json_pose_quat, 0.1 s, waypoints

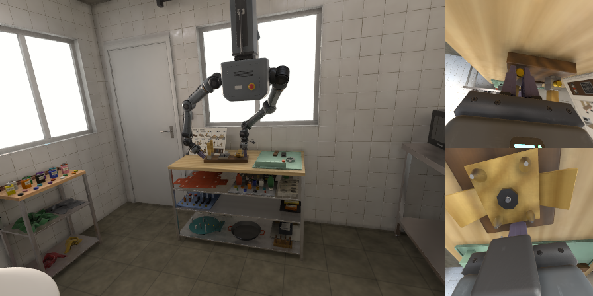R 302 104 44, 0 0 -100, 99 14 0, 0. L 196 481 55, 9 -69 -72, 99 12 1, 16. Base. Camera -1673 -372 655, 91 32 -25, 32 -95 -7
{"right": {"position": [0.302, 0.104, 0.044], "rotation": [0.001, 0.656, 0.754, -0.001], "gripper": 0.000}, "left": {"position": [0.196, 0.481, 0.055], "rotation": [0.283, 0.616, 0.694, -0.243], "gripper": 0.016}, "base": [0.000, 0.000, 0.000]}

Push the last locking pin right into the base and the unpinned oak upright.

{"right": {"position": [0.297, 0.111, 0.030], "rotation": [0.002, 0.657, 0.754, -0.001]}, "left": {"position": [0.196, 0.464, 0.053], "rotation": [0.292, 0.614, 0.688, -0.254], "gripper": 0.000}, "base": [0.000, -0.001, 0.000]}
